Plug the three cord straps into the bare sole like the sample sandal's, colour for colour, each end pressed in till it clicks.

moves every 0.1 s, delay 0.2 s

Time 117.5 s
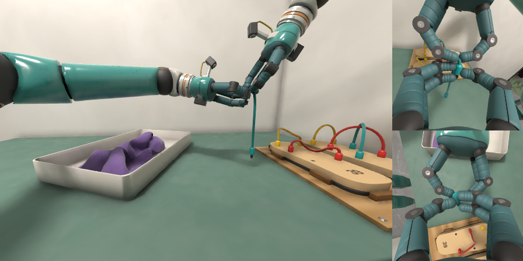C512 R533497333451587501510504599001t500490630i512508631m488508631e606440272 L531501332594520473477480405005t500512628i512490630m488490630e420494298

Rt500500499i500495500m500494499
Rt500501498i500499499m500498498
Rt500505497i500497498m500496497
Rt500508496i500496497m500495497
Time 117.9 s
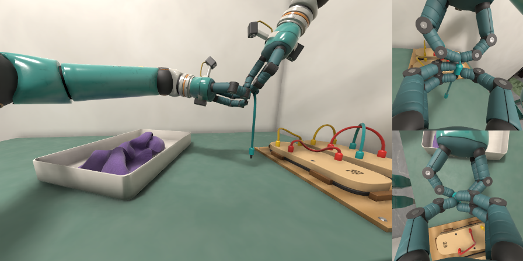C512 R533497333451587501510504599000t500490631i512504632m488505632e606440272 L531501332594520473477480405005t500512628i512490630m488490630e420494298

Rt500509495i500494496m500494496
hold
Lt500491496m500508496
Lt500496498i500505497m500504498
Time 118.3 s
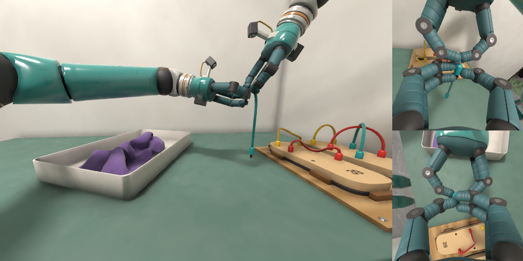C512 R533497333451587501510504599000t500491630i512504631m488504631e606440272 L531501332594520473477480405005t500512628i512490630m488490630e420494298

L499499500t500500499i500500501m500500501
Lt500501499i500498500m500498500
Lt500503500i500497500m500497500
R499491499501494498500 L495500501t500504500i500497499m500496499
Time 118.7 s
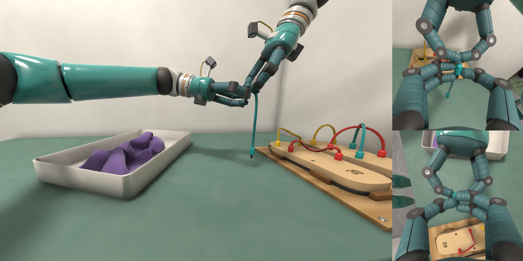C512 R533497333451587501510504599000t500491630i512504631m488504631e606440272 L531501332594521473477480405007t500514629i512489631m488490630e420494298

R497478498503484494500 L487499504t500508501i500492500m500491500e491495499
R494470497505474491500 L484504505e491498498
R493472495506467489500 L488513503
R495476495507463487500 L495521500
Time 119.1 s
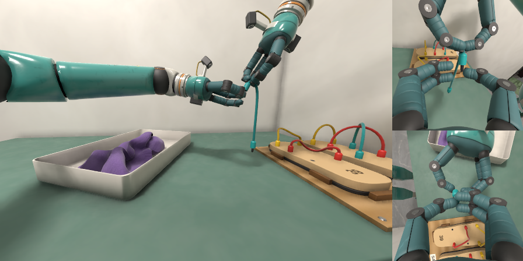C512 R533491332456590497495501600000t500491630i512505631m488504631e603439273 L527500333594520474478480405018t500519629i512483630m488484630e418493298

R498478495507461487500e470487510 L500522500m500498500
R499478494508461487500e473485506 L501518500
R500480494509462488500e480487502 L501513499
R502482494510462490500e487488499 L501506499
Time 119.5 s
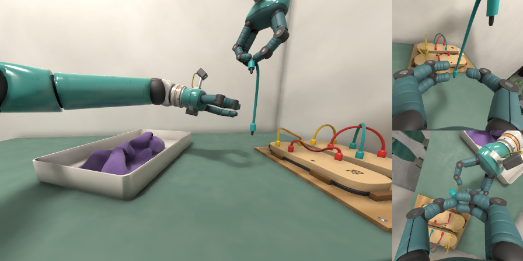C512 R532481330478597487443497582000t500491630i512504631m488504631e591434278 L526509333594520473477480405026t500523629i512479631m488479630e417497297

R503485495509461492500e494492497
R504487496508460494500e499495497 L500500500
R504491497507460497500e504498497
R505496498504460499500e507502498
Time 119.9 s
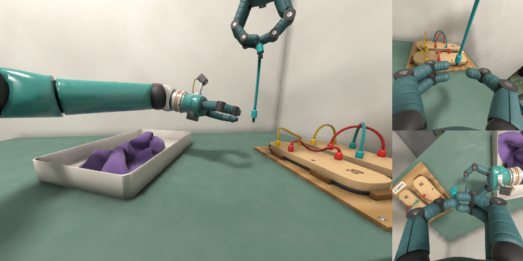C512 R533473328497600494407499537000t500491630i512504631m488504631e585429278 L526511333594520473477480405026t500523629i512479631m488479630e418499296

R506498499502459499500e506505500
R506500500501459500500e506506501
R505501501500459500500e505507502
R505499502500459500500e503505502
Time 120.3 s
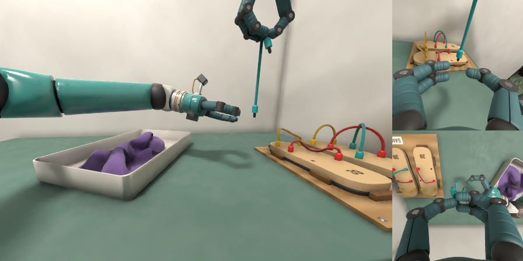C512 R535472327501600500403500477000t500491630i512504631m488504631e587429278 L526511333594521473477480405026t500523629i512479631m488479630e418499296

R505501503500459500500e502506503 L500501500500501500500
R505500504500459500500
R504499504500459500500
R503500504500458500500
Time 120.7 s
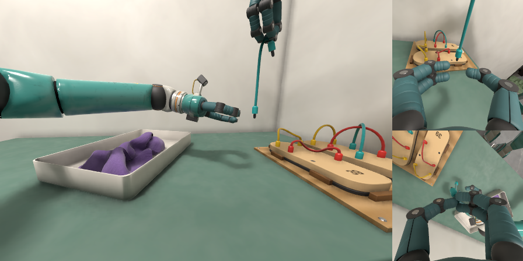C512 R537472328500600500433500426000t500491630i512504631m488504631e589432278 L526512333594521473477480405026t500523629i512479631m488479630e418499296

R502501505500459500500e498505504
R501500505500466500500e498501501
R501500503500475500500e498501502
R500499501500485500500 L500499500
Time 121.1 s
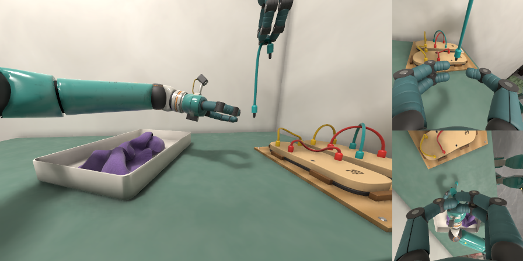C512 R539472330500600499487499401000t500491630i512504631m488504631e589435280 L526511333594521473477480405026t500523629i512479631m488479630e418499297

hold
hold
hold
hold
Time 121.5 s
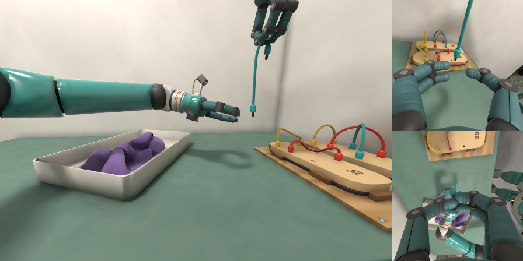C512 R539472330500600499505499400000t500491630i512504631m488504631e589436281 L526512333594521473477480405026t500523629i512479631m488479630e418499296

hold
hold
hold
hold
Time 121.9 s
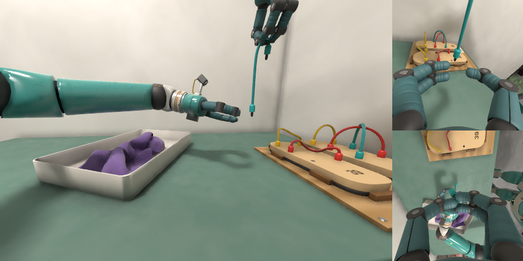C512 R539472330500600499505499400000t500491630i512504631m488504631e589436281 L526512333594521473477480405026t500523629i512479631m488479630e418499296

L507496500496498501500
L515493500492497501500
L520495498493498500500
L519499497496499500500
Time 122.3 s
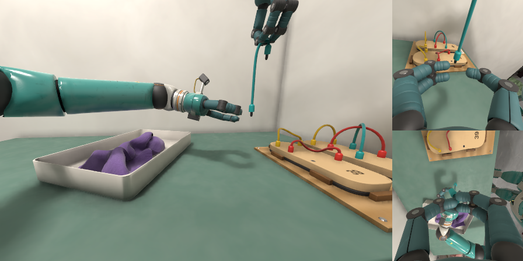C512 R539472330500600499505499400000t500491630i512504631m488504631e589436281 L528510333594520474479476405026t500523629i512479631m488479630e419498297

L514501497
R500500500 L508501498
hold
hold
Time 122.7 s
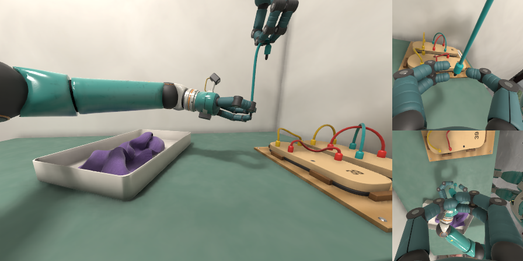C512 R539472330500600499505499400000t500491630i512504631m488504631e589436281 L535510332595519474480471406026t500523629i512479631m488479630e424498298

hold
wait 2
L499500500
L497500501
hold
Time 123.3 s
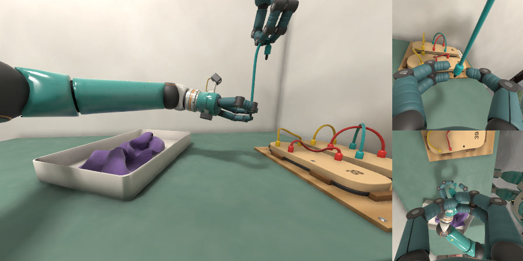C512 R539472330500600499505499400000t500491630i512504631m488504631e589436281 L535510332595519474480471406026t500523629i512479631m488479630e424499298

hold
hold
hold
hold
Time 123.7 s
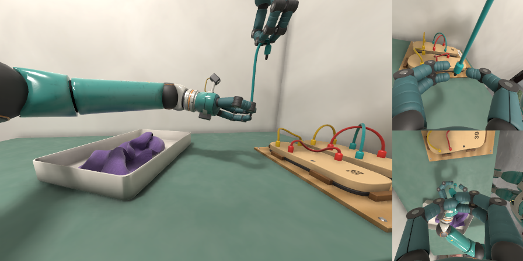C512 R539472330500600499505499400000t500491630i512504631m488504631e589436281 L534510332595519474480471406026t500523629i512479631m488479630e424499298

R500501500 Lt500494500i500505500m500508500
Lm500510500
R500501500 Li500505500m500507500
Lt500497500i500505500m500505500
Lt500498500i500505500m500503500
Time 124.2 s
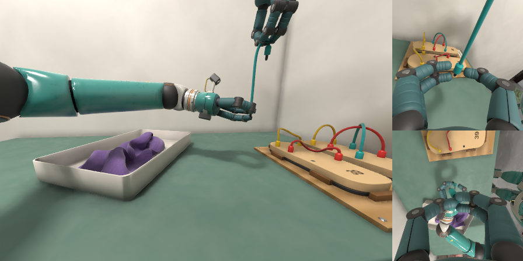C512 R539472330500600499505499400000t500491630i512504631m488504631e589436281 L534510332595519474480471406016t500518629i512483631m488485630e424499298

Lt500497500i500505500
R500501500 Lt500496500i500503500
R503504501 L501500500t500499499i500502499m500502499
R515513505 L508503497500499501500t500495496i500505497m500505497
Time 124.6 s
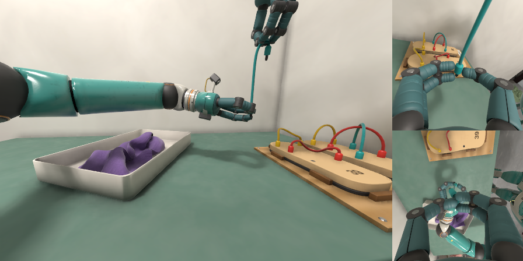C512 R539472330500600499505499400000t500491630i512504631m488504631e589436281 L534510332595519474480471406009t500515630i512488631m488489630e424499298

R529521509 L516505495501498502500t500491493i500509495m500509495
R536525510 L520506494502497503500m500508496
R537525511 L519506494502497503500i500508496m500507497
R536526511 L518506493502497503500t500492497m500506498
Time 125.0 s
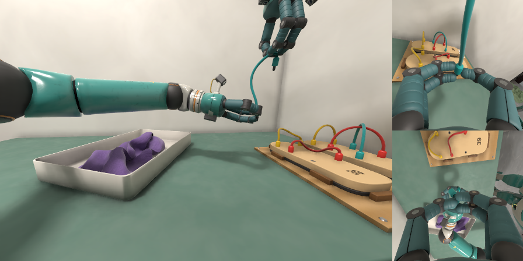C512 R547479333500600499505499400000t500491630i512504631m488504631e593439280 L539511331595521476482472406005t500513628i512490630m488491629e425499298

R536526511e518512491 L518506494501497503500t500493498i500507497
R536525510e517510492 L519506494501497503500t500494498i500506497m500505498e509491504
R536525510e515512493 L519508493502498504500t500495498i500505498m500504498e510491504
R536525511e513512494 L518506494502498503500t500497499i500504498e511493503
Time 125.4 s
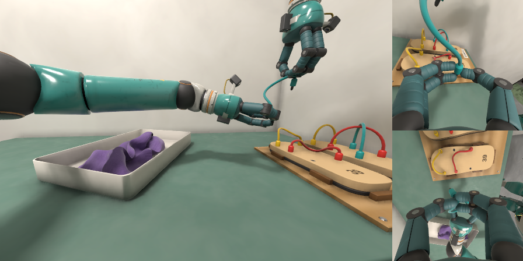C512 R563490337500600499505499400000t500491630i512504631m488504631e602445277 L547514328595526480487473404005t500513628i512490630m488491630e429497299

R536527511 L518509494501497503500t500498499i500503498m500502499
R534527511 L518509494502497503500t500499499i500503498
R531531509 L517511494502497503500t500499500i500502499m500501500
R523536507 L515512495501498503500
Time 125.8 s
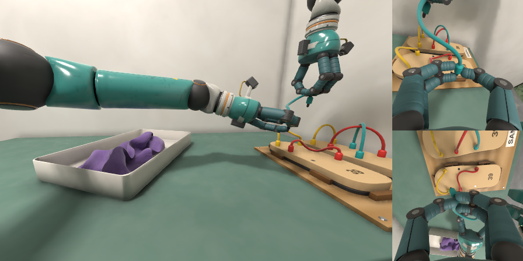C512 R578501342500600499505499400000t500491630i512504631m488504631e608451275 L555517326594530485492475403006t500514629i512489631m488491630e433494301

R516540505 L514514495501498502500
R506542500501500500500e506514499 L512516496501498502500t500498499m500501499
R497540495 L510517496501498502500
R491525490 L507512498t500499499
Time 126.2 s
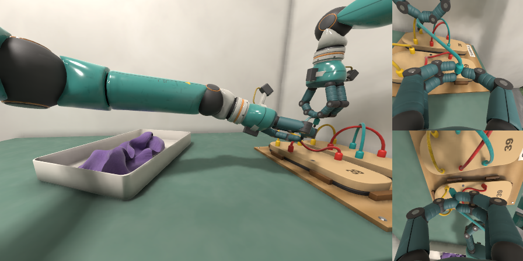C512 R588517344500600499505499400000t500491630i512504631m488504631e611458274 L562523323593534488496477403007t500514630i512489631m488491631e439494301

R489510488 L505509498
R492500492 Lt500498499
R497500497 L501501499
Li500503498
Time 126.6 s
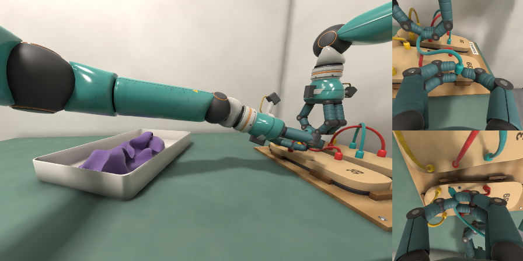C512 R584526340500600500505500400000t500491630i512504631m488504631e614461273 L564528323593536490498478403007t500515629i512489631m488491630e442495301

Lt500496498i500504498m500502499
L500500500
hold
hold
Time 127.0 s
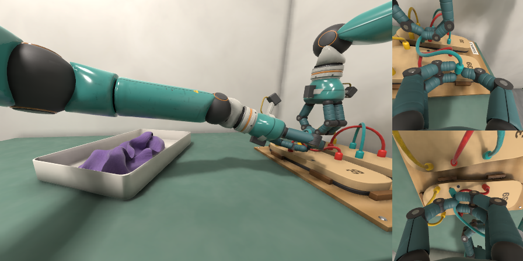C512 R584526340500600500505500400000t500491630i512504631m488504631e614461272 L564528322593536490498478403006t500514629i512490630m488491630e442496300

R500502496
R500505491 Lt500498499i500503499
R500506489
R500506490
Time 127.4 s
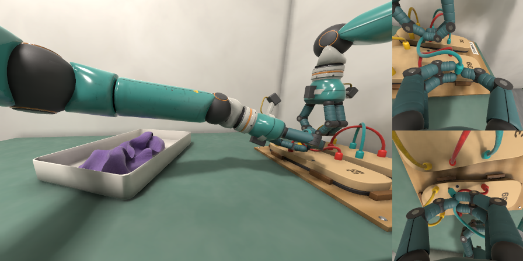C512 R584527339500600500505500400000t500491630i512504631m488504631e614461272 L564528322593535490498478403006t500514629i512490630m488491630e442496300

R499506494
R498506498
R498506501
R499505502
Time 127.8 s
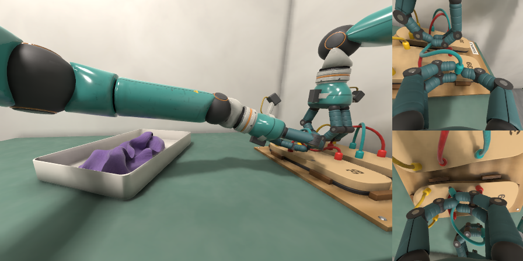C512 R583529335500600500505500400000t500491630i512504631m488504631e617462270 L564528322593535490498478403006t500514629i512490631m488491630e442496301

R500503502
R500502502
R502502503
R503502505i500494497
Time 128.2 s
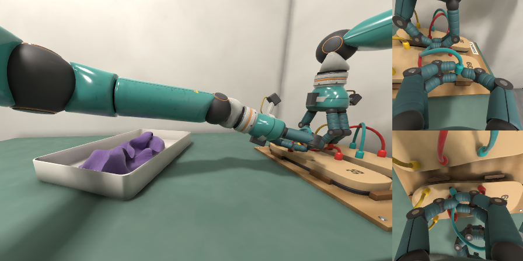C512 R583531336500600500505500400000t500491630i512504631m488504630e616463270 L564528322593535490498478403006t500514629i512490631m488491630e442496301

R504502506
R504503506
R503504504
R501504502
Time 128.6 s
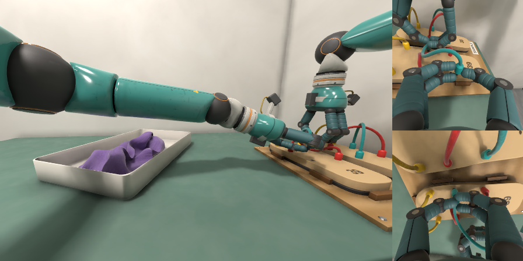C512 R584531338500600500505500400000t500491630i512505631m488504630e615463271 L564528322593535490498478403006t500514629i512490631m488491630e442496301

R500504500
hold
hold
hold
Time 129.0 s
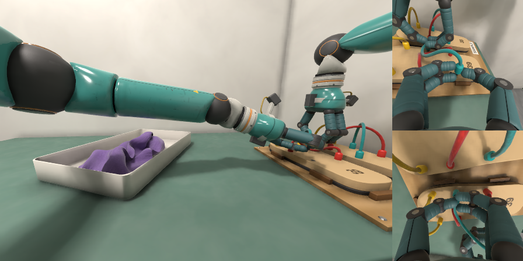C512 R584531339500600500505500400000t500491630i512505631m488504630e615464272 L564528322593535490498478403006t500514629i512490631m488491630e442496301

R501506500
R500510500
R500512499
R501514499
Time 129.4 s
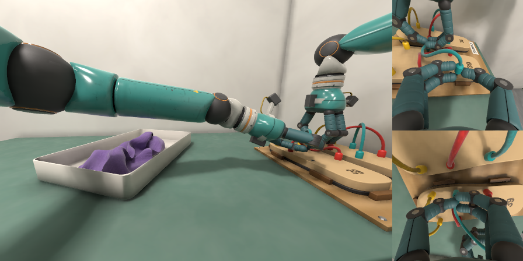C512 R585532339500600500505500400000t500491630i512505630m488504630e615464272 L564528322593535490498478403006t500514629i512490631m488491630e442496301

R501516499
R501516500
R501516499
R501516499
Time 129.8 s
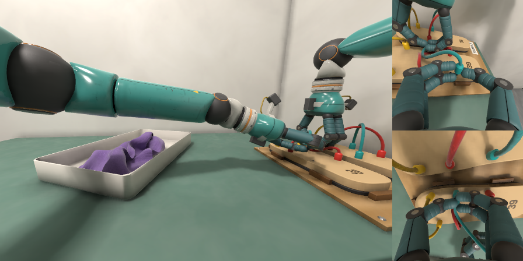C512 R584534339500600501505501400000t500491628i512505629m488504630e615465272 L564528322593535490498478402006t500514629i512490631m488491630e442496301

Ri500494499 L501501502500500501500
hold
hold
hold
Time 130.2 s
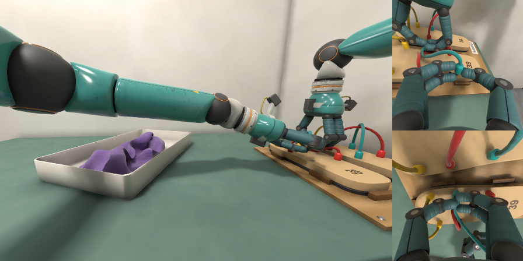C512 R584534339500600501505501400000t500491628i512505629m488505629e615465272 L565528322593536490498478402006t500514629i512490631m488491630e443496301

R501507499e498498502
R501499499t500507498
R501498500t500503499i500499500m500499500
R501499499t500494500i500508501m500509500
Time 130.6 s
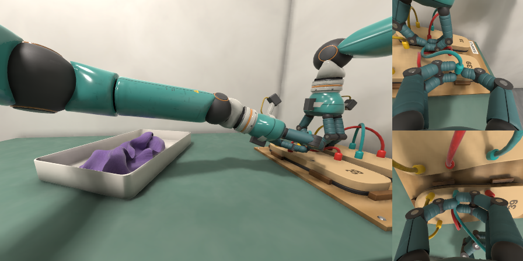C512 R584534339500600500505500400000t500491628i512505629m488504630e615464272 L564528322593536490498478402006t500514629i512490631m488491630e442495301

R500498499t500488501i500514501m500515501 L500499500
R500494500t500487501i500516501m500515500
R500478501i500510500
R500462500500502500500t500497500m500504500
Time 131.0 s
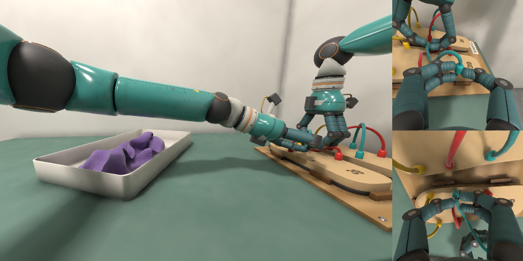C512 R584533339500600500505500400012t500484629i512513631m488513630e615464272 L564528322593536490498478402006t500514629i512490631m488491630e442495301

R498460497500511500500i500501500 L499500500501500501500
R496469496499521500500 L498499499502500502500
R494480496499529500500 L498498499502500503500
R493488495500533500500e499489498 L498498500501500504500
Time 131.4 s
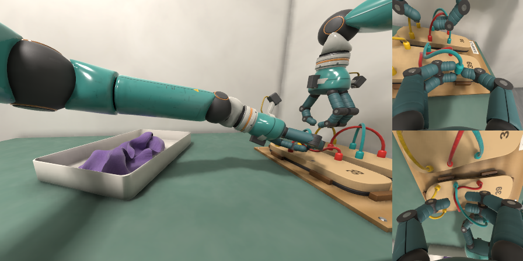C512 R584518338500600500494500400024t500479630i512520630m488520631e615459271 L564528323592537490498479402006t500514629i512490631m488491630e442495301

R493491494500535500500 L498498500502501504500
R494491494499535500500 L499498499502501503500
R493494495499535500500 L499498499502501503500
R493495495500535500500 L499498499501500503500
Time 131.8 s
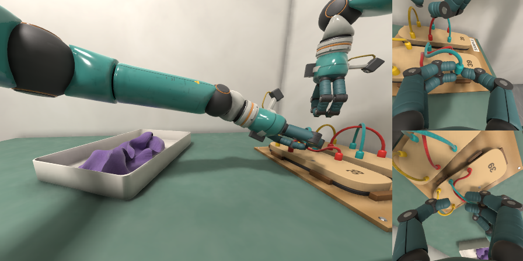C512 R581512336500600500448500415024t500479630i512520630m488520631e615454270 L563527322590542491498482402006t500514629i512490631m488491630e442489302

R493497494500535500500 L499499499501500503500
R493499494500535500500e501495497 L499499500
R494501495500535500500e500494498
R494501495499535501500e500496499
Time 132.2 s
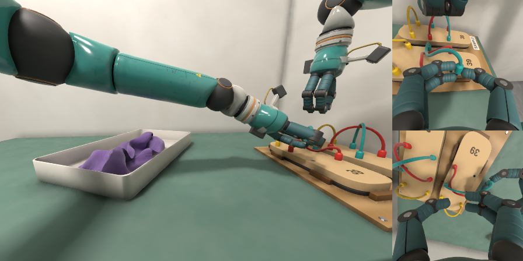C512 R578510334500600500412500452024t500479630i512520630m488520631e615453269 L563526322588546491499484401006t500514629i512490631m488491630e442485303

R493501495499535501500e500497499 L500500500
R493500495499535501500
R494499495496535503500
R495501495494534506500
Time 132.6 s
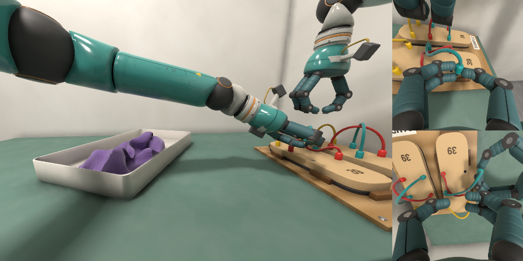C512 R575511331500600499400500502024t500479630i512520630m488520631e614451269 L563526322588546491499484401006t500514629i512490631m488491630e442484303

R495501496493533508500
R495500495492533510500
R495500495491533510500e505501495
R495502494491532510500e506500494
